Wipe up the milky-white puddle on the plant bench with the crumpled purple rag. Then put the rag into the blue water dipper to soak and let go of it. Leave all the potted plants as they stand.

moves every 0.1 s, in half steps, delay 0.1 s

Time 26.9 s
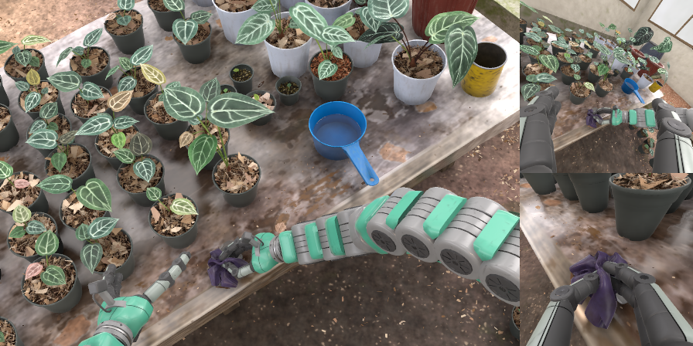C557 R457833402418557510512500599000t500492646i512503647m488504647e542740375 L432746359515539591592461501126t500575645i512426647m488426647e449677257

R551502553
R545504546
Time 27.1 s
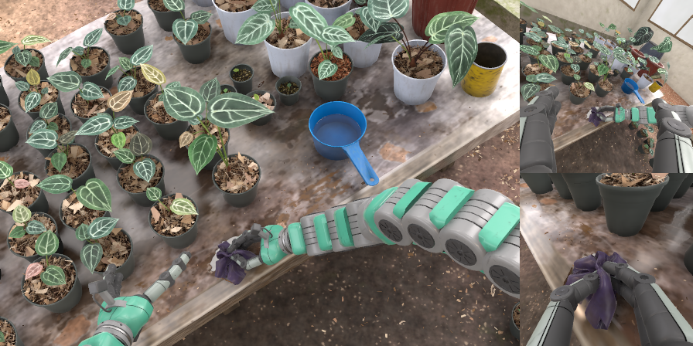C557 R462833407418557510512500599000t500492646i512503647m488504647e546740380 L432746359515539591592461501126t500575645i512426647m488426647e449677257

R521504525
R489506499
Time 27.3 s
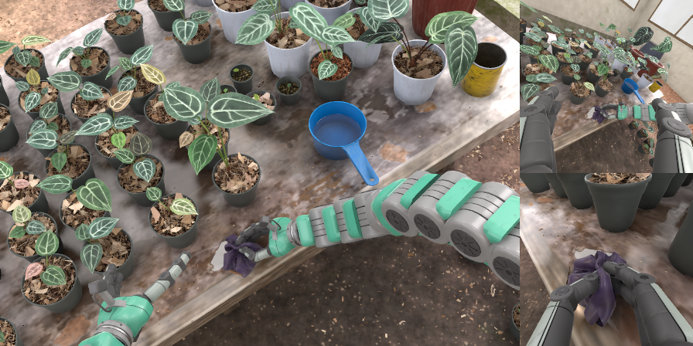C557 R466833412418557510512500599000t500492646i512503647m488504646e550740384 L432746359515539591592461501126t500575645i512426647m488426647e449677257

R460506475
R440506459
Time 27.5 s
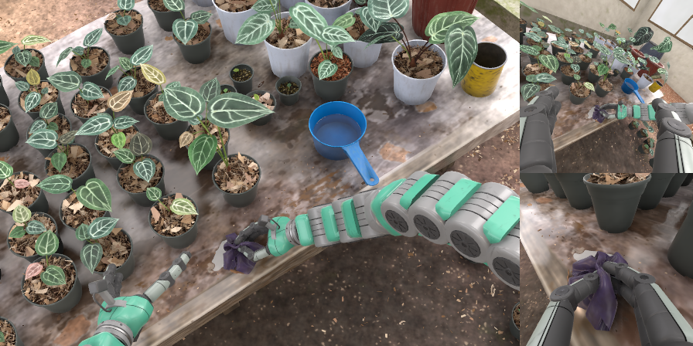C557 R462833410418557510512500599000t500492646i512503647m488504646e548741382 L432746359515539591592461501126t500575645i512426647m488426647e449677257

R437504458
R445504461
